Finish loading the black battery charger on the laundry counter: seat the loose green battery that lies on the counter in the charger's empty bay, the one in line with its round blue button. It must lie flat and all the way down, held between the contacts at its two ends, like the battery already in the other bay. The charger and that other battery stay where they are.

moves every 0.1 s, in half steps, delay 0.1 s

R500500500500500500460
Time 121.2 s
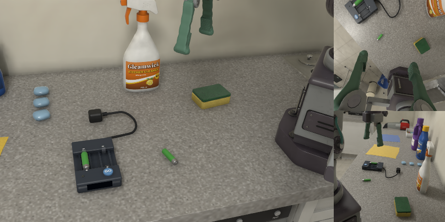C534 R522571419501600499548500588100

R497508495500502500460
R495522490500506500460
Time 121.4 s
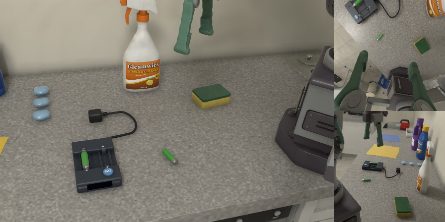C534 R522572418501600499548500588087

R491542482500512500460
R487562475500518500465
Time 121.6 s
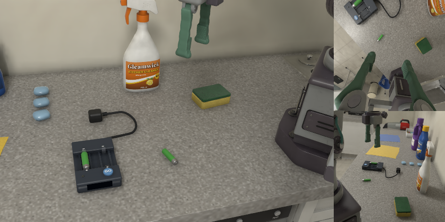C534 R521575417501600499551500586057

R483578469500522500500
R481590467499524502500
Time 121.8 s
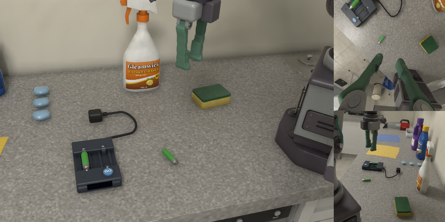C534 R519585413501600500559500581032

R483596469499524502500
R484598472499526502500
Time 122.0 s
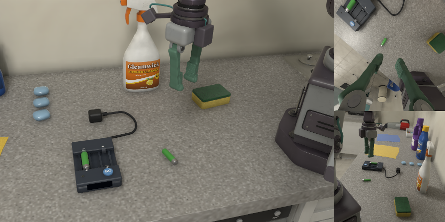C534 R517596410501600500566500575032

R485598476499526502500
R488598479499526502500
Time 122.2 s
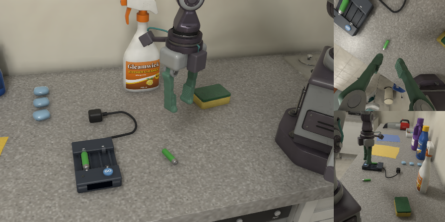C534 R516604408500600500572500569032

R492592485499524502500
R495580490499518502500
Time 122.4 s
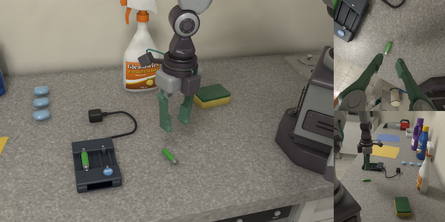C534 R515615406500600500579500562032

R497560495500512500500
R497542497
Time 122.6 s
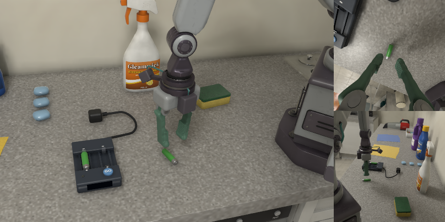C534 R515624405500600500582500557032

R498526499
R500512500
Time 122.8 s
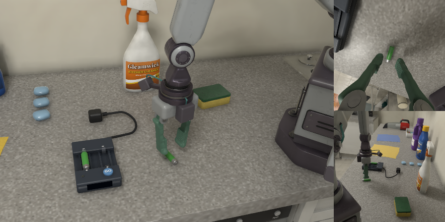C534 R514628404500600500583499556032

hold
hold
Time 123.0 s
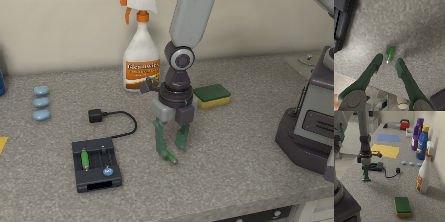C534 R514629404500600500583500556032

R500500500
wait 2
R500502500
R499506502
R499508504
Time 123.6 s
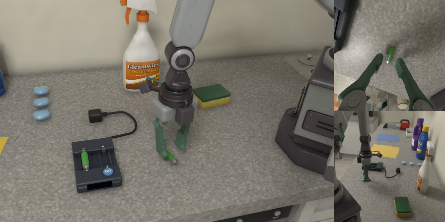C534 R514629405500600500583500556032

R499510504
R499512502
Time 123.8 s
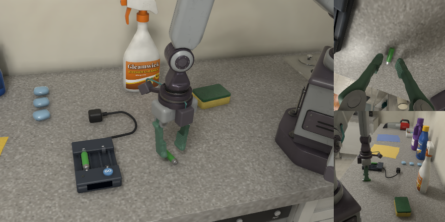C534 R514630405500600500583500556032

R500512500500502500500
R500510500
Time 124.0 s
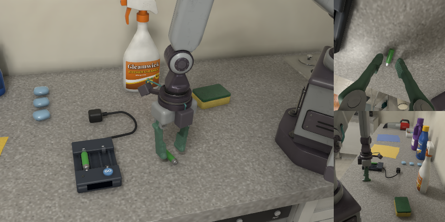C534 R514631405500600500583500556032

R500510500
R499510502
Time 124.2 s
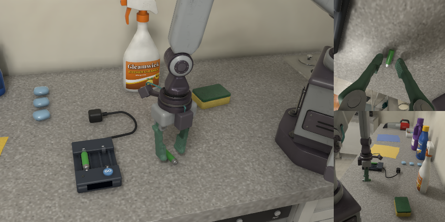C534 R514632405500600500583500555032

R497510501
R500512500
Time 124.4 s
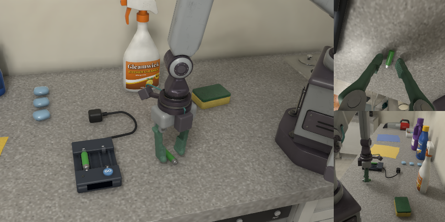C534 R514634405500600500583500555032

R500512500
R500508500
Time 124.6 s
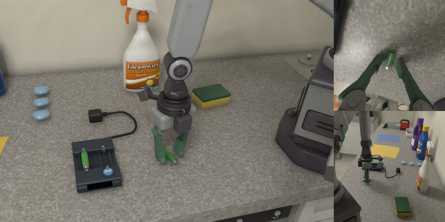C534 R514635405500600500583500555032

R500504500
hold
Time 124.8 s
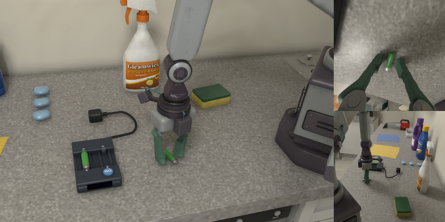C534 R514636405500600500583500555032

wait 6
R500500500500500500468
hold
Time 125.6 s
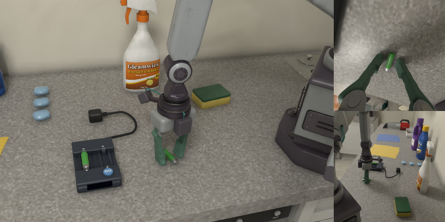C534 R514636405500600500583500555032

hold
hold
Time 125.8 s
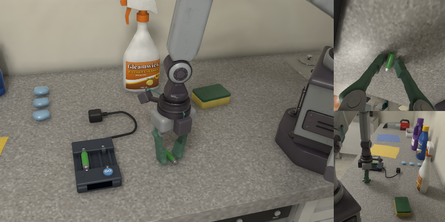C534 R514636405500600500583500555013

hold
R498490499
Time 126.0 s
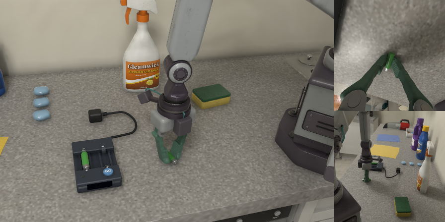C534 R514636405500600500583500555012

R494476498500502500500
R479464493500508500500
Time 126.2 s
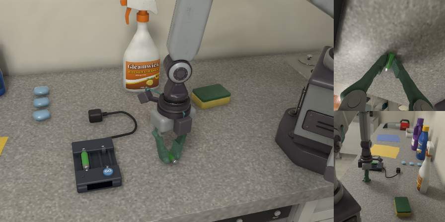C534 R514635405500600500583500555012

R459454489500514500500
R440456485500518500500
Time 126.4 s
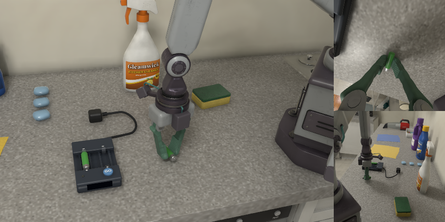C534 R511630404500600500586500552012

R424466481499520502500
R414480478501522503500
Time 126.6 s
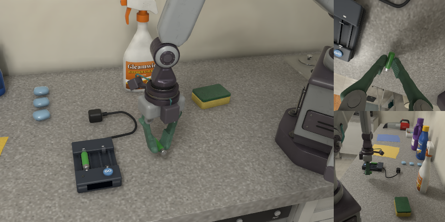C534 R503625402500600500589500545012

R411492477503522503500
R420500480505520504500
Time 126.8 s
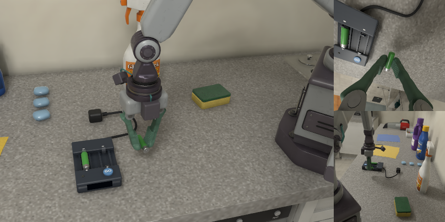C534 R496624400500600500592500539012

R436506483505516504500
R454508487503510503500
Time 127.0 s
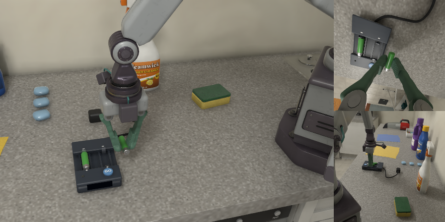C534 R487623398500600502595500532012

R473508493
R486506498
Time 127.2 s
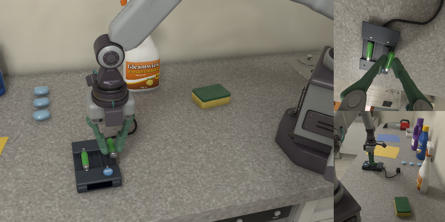C534 R481625396499600504596500528012

R492504498
R496502499
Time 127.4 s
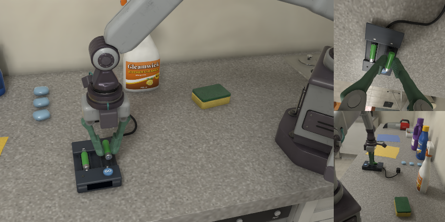C534 R480625396499600504596500528012

hold
hold
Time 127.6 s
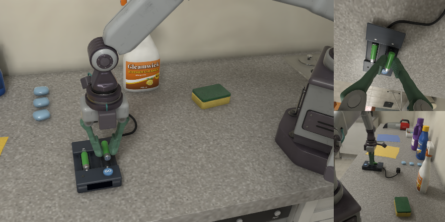C534 R480625396499600504596500528012

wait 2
R500500500
R499504497
R499510497
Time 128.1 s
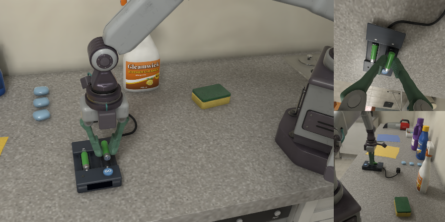C534 R480626396498600504596500528012

R501510498
R500510500
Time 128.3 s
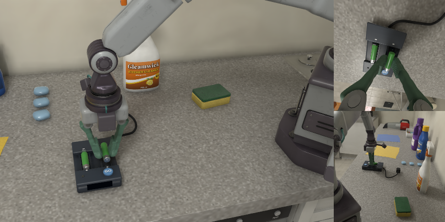C534 R480627395498600504596500528012

R500508500
R499506502
